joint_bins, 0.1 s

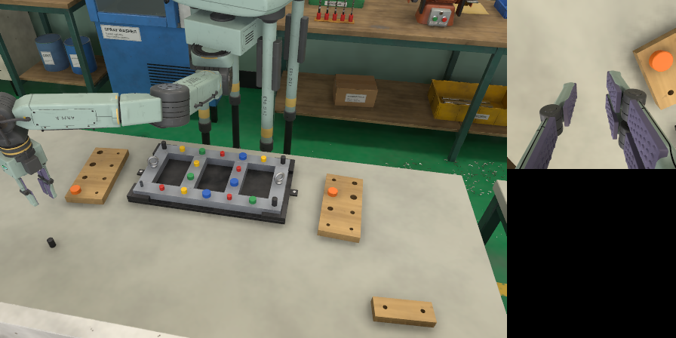R joints -20 107 89 68 74 97 48, 821 -160 101, 0 -1 -100, -99 12 0, 31. Torso joints 572. Base. Camera 1207 645 806, -67 -34 -66, -46 89 1

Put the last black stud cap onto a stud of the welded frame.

128 125 130 118 131 127 139 66 128 128 128 128
